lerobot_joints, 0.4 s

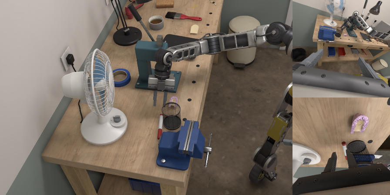R joints 38 58 -15 80 -108 86 -45, 522 -449 72, 40 22 -89, -69 71 -13, 30. L joints 45 48 -24 127 -81 69 -7, 379 72 240, 19 -87 -45, -95 -27 13, 110. Torso joints 414. Camera 1112 341 1147, -38 -58 -72, -76 64 -11
{"right_j1.pos": 37.8, "right_j2.pos": 58.2, "right_j3.pos": -15.4, "right_j4.pos": 79.7, "right_j5.pos": -107.9, "right_j6.pos": 85.6, "right_j7.pos": -45.0, "right_grip.pos": 27, "left_j1.pos": 44.7, "left_j2.pos": 47.5, "left_j3.pos": -23.7, "left_j4.pos": 127.3, "left_j5.pos": -80.9, "left_j6.pos": 68.5, "left_j7.pos": -7.3, "left_grip.pos": 100, "t1.pos": 414.4}

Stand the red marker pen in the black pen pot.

{"right_j1.pos": 36.4, "right_j2.pos": 57.7, "right_j3.pos": -15.7, "right_j4.pos": 79.4, "right_j5.pos": -108.2, "right_j6.pos": 83.9, "right_j7.pos": -45.3, "right_grip.pos": 27, "left_j1.pos": 44.7, "left_j2.pos": 47.5, "left_j3.pos": -23.7, "left_j4.pos": 127.3, "left_j5.pos": -80.9, "left_j6.pos": 68.5, "left_j7.pos": -7.3, "left_grip.pos": 100, "t1.pos": 414.3}
